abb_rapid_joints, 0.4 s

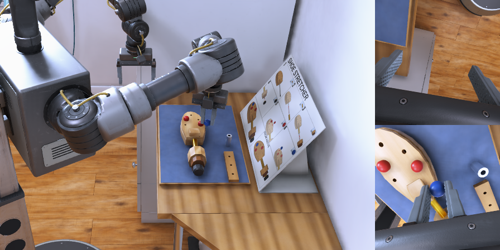R joints 106 10 -118 85 -67 18 124, 571 -119 99, 0 -1 -100, 65 -76 0, 23. L joints 113 23 -111 119 -69 12 -117, 458 159 144, 2 0 -100, -85 52 -2, 104. Torso joints 706. Base. Camera -272 -1082 1057, 49 62 -61, 81 -58 6
T_ROB_R: MoveAbsJ [105.9,10.2,-117.8,84.7,-67.0,17.9,123.9], vmax, fine, tool0;
T_ROB_R: g_MoveTo 22.8;
T_ROB_L: MoveAbsJ [112.9,23.0,-111.3,119.0,-69.3,11.5,-117.2], vmax, fine, tool0;
T_ROB_L: g_MoveTo 104.4;
Set_torso [705.5];
Set_base [0.0,0.0,0.0];

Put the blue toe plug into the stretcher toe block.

T_ROB_R: MoveAbsJ [105.7,-4.3,-118.4,70.1,-67.1,24.7,120.4], vmax, fine, tool0;
T_ROB_R: g_MoveTo 0.3;
T_ROB_L: MoveAbsJ [113.0,22.9,-111.3,118.9,-69.3,11.7,-117.2], vmax, fine, tool0;
